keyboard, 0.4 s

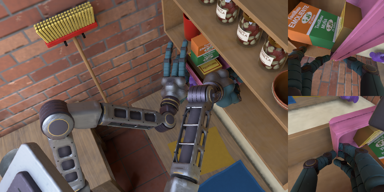R 269 1075 669, 50 68 54, -38 -38 84, 0, tips 0 -12 231, 37 7 232, 0 16 235, -37 1 230. L 59 1099 820, 31 12 94, 24 95 -20, 47, tips 0 41 231, 37 -125 232, 0 -34 233, -37 -124 232. Camera 1798, -11 85 51, 99 13 0

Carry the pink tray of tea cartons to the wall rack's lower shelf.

R> d2 f10 w1 middle 0 -1 -1 L> d2 f10 w1 x15
